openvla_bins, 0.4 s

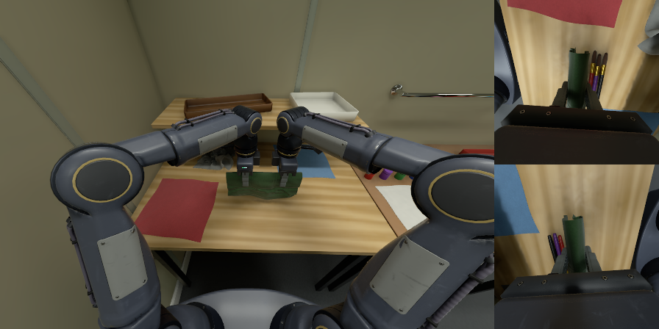R 123 53 583, 0 74 67, -2 67 -74, 30. L -5 51 585, 0 74 67, 2 -67 74, 30. Base. Head 0 42. Camera 549, 0 -74 -67

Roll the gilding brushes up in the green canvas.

134 129 119 128 127 128 62 134 130 119 128 127 127 62 128 128 128 128 128
